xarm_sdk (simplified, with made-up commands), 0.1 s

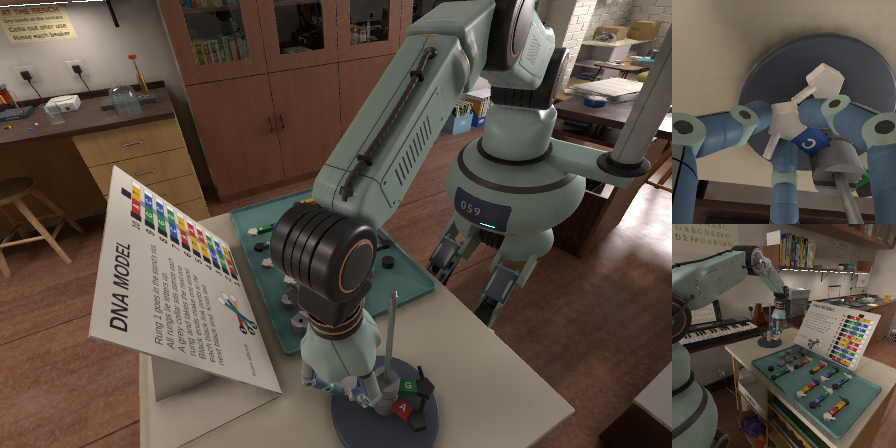R 608 117 76, -6 2 -100, -86 50 7, 19, tips 0 -17 146, 17 9 146, -14 9 146. Base. Camera 754 290 520, -51 -62 -60, -75 66 -5
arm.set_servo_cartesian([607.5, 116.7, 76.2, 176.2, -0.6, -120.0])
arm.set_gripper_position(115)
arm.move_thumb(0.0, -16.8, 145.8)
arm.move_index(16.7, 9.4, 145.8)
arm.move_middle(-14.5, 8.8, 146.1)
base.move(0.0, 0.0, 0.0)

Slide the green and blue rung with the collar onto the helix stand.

arm.set_servo_cartesian([607.5, 116.7, 78.2, 176.2, -0.6, -120.0])
arm.set_gripper_position(127)
arm.move_thumb(0.0, -18.8, 145.8)
arm.move_index(18.7, 10.4, 145.8)
arm.move_middle(-16.5, 9.8, 146.1)
base.move(0.1, 0.0, 0.0)
